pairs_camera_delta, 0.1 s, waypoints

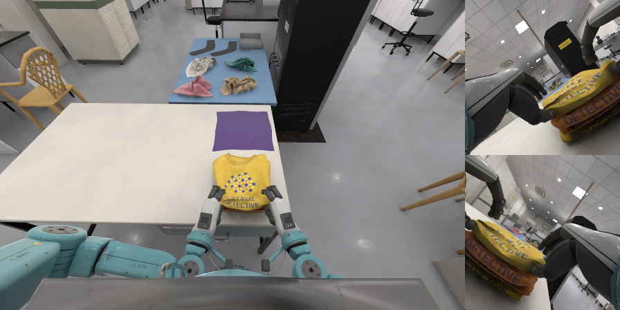R 110 150 569, -23 -10 97, -5 -99 -12, 38, tips 15 20 124, 21 73 125, 4 72 125. L -38 149 569, 22 -11 97, -5 99 12, 38, tips 15 -20 124, 21 -73 125, 4 -73 126. Base. Head 0 52. Camera 1448, 0 -62 -79

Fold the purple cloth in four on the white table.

R: position x=+0 y=+0 z=+0 grip=+1 thumb thumb_x=+0 thumb_y=+0 thumb_z=+0 index index_x=+0 index_y=+2 index_z=+0 middle middle_x=+0 middle_y=+1 middle_z=+0 | L: grip=+1 thumb thumb_x=+0 thumb_y=+0 thumb_z=+0 index index_x=+0 index_y=-1 index_z=+0 middle middle_x=+0 middle_y=-1 middle_z=+0 | base forward=+0 left=-1 turn_left=+0.0 | head pan=-0.1 tilt=+0.0
